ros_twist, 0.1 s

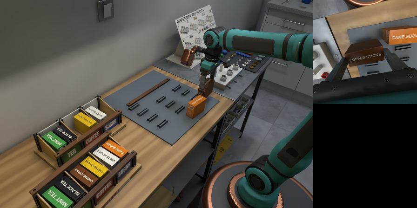R 470 -89 121, -1 0 -100, -6 100 0, 91. Camera 20 881 780, 48 -62 -62, -77 -64 5

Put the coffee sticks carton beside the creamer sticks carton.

twist: {linear: {x: 0.066, y: 0.176, z: 0.170}, angular: {x: 0.00, y: -0.01, z: -0.43}}
gripper: {position: 0.089}
